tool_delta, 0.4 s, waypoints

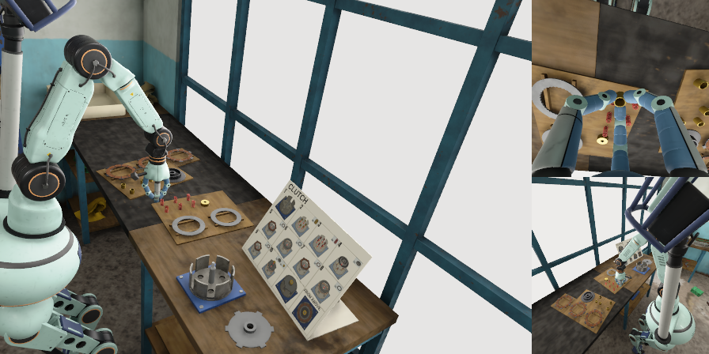R -287 840 1283, -1 100 0, -28 -1 96, 13, tips 0 -15 146, 12 7 146, -13 7 146. Base. Camera 922, 7 48 88, 99 -15 0

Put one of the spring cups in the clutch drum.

R456356477501500508487t500508496i490494494m512494494 B500500500
